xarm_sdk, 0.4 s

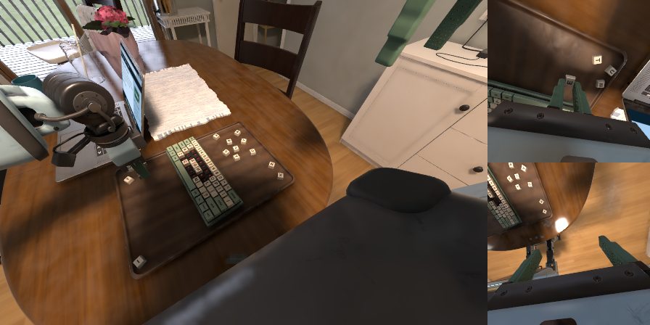R 330 -373 346, 0 0 -100, 0 -100 0, 110. L 557 80 70, 0 0 -100, 98 21 0, 17. Base. Camera 213 -36 426, 53 -29 -79, -48 -88 0
right.set_servo_cartesian([329.9, -373.1, 345.7, 180.0, 0.0, 0.0])
right.set_gripper_position(850)
left.set_servo_cartesian([557.0, 80.0, 70.1, -179.9, -0.3, 102.0])
left.set_gripper_position(129)
base.move(0.0, 0.0, 0.0)

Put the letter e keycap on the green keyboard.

right.set_servo_cartesian([329.8, -373.0, 345.5, 180.0, 0.0, 0.0])
left.set_servo_cartesian([571.2, 6.4, 69.8, -180.1, 0.1, 145.5])
left.set_gripper_position(83)
